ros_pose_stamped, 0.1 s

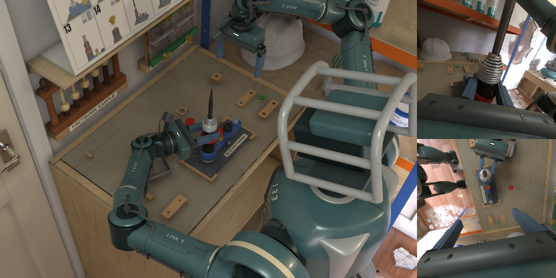R 420 -238 1226, -1 0 -100, 100 0 -1, 110. L 432 -152 1025, -44 -89 -8, -90 44 0, 35. Base. Camera -99 639 2101, 37 -54 -76, -80 -60 4
right_pose: {position: {x: 0.4195, y: -0.2381, z: 1.2259}, orientation: {x: -0.706, y: -0.708, z: 0.003, w: 0.002}}
right_gripper: {position: 0.1100}
left_pose: {position: {x: 0.4321, y: -0.1519, z: 1.0253}, orientation: {x: 0.390, y: -0.625, z: 0.357, w: 0.575}}
left_gripper: {position: 0.0347}
base: {forward: 0.0000, left: 0.0000, turn_left: 0.000}

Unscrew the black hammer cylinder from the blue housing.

right_pose: {position: {x: 0.4197, y: -0.2390, z: 1.2256}, orientation: {x: -0.706, y: -0.708, z: 0.003, w: 0.002}}
left_pose: {position: {x: 0.4345, y: -0.1530, z: 1.0253}, orientation: {x: 0.485, y: -0.554, z: 0.445, w: 0.510}}
left_gripper: {position: 0.0257}
